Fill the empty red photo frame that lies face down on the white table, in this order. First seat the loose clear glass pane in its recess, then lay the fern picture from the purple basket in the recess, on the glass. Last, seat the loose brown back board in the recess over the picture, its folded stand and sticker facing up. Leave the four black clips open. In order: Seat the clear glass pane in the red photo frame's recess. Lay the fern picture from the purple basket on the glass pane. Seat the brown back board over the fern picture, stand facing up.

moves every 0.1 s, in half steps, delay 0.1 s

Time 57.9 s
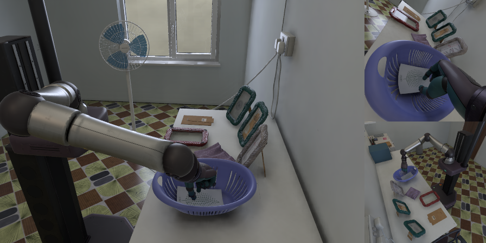C527 R508634400503600505550494586008t515530624i516563626m506544574r491540566l479539559e412557380

hold
hold
R510504510511500495500
R522512521521500487500
R536522529533500481500
R545526531538500477500
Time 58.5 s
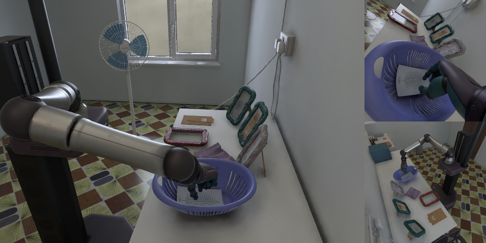C527 R511635403508599514550484585008t515530624i516563626m506544574r491540566l479539559e413563379

R546528533541500475500
R546528533538500477500
R536528529529500482500
R525528521519500489500
R516528515
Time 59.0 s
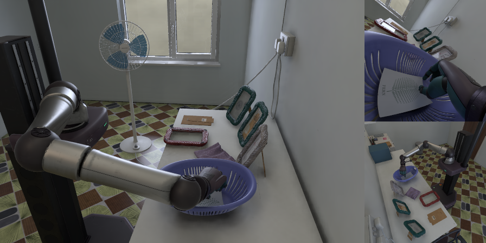C527 R520641409521591536545458579008t515530624i516563626m506544574r491540566l479539559e416582378

R511526512
R507522507e508522504
R502518503e507520502
R500514503
R497512502
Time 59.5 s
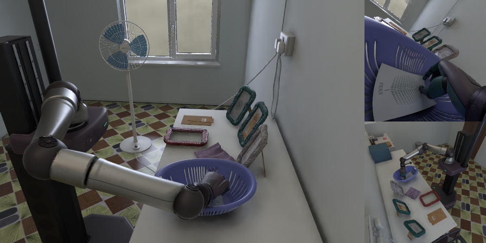C527 R522645410522590538545456578008t515530624i516563626m506544574r491540566l479539559e418586379

R496508508
R491506511
R489502515
R487500517
R487500517
